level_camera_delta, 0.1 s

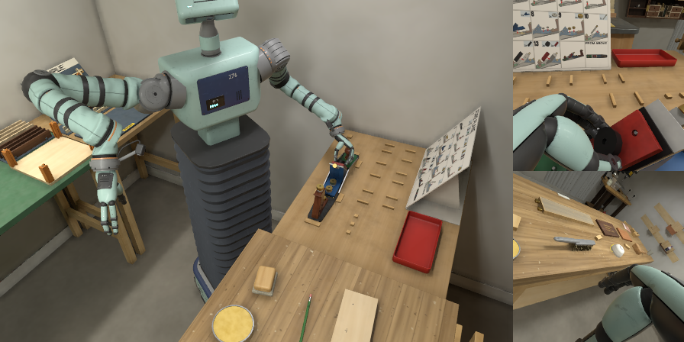R -363 660 655, 1 100 0, 2 0 -100, 81, tips 13 -10 103, 18 89 104, 3 90 105. L 311 1007 1272, -33 71 -63, -94 -18 29, 27, tips 12 -15 105, 20 -55 106, 5 -55 106. Base. Camera 1081, -3 63 77, 100 5 0

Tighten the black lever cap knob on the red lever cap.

R500500500 L500501499490522481483t502479495i498508497m500510496 B500500500
